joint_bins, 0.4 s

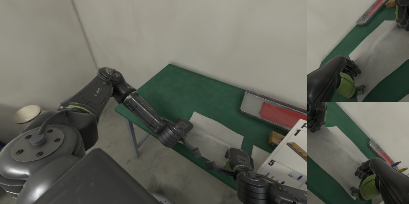R joints 84 33 -124 125 13 -76 108, 420 -95 20, 19 -4 -98, 97 16 18, 31, tips 15 24 124, 21 70 125, 4 70 125, -13 70 121, -27 72 109. L joints 74 40 -112 125 12 -78 98, 424 114 20, 17 5 -98, -98 11 -16, 31, tips 15 -23 125, 21 -69 125, 4 -70 125, -13 -70 122, -28 -72 109. Torso joints 463. Base. Camera 88 48 582, 55 41 -73, 60 -80 0

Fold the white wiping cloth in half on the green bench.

146 130 135 116 162 151 110 102 128 136 127 128 129 128 128 129 128 128 129 128 128 129 128 142 126 138 115 161 140 111 96 128 123 128 128 127 128 128 127 128 128 127 128 128 127 128 129 128 128 128
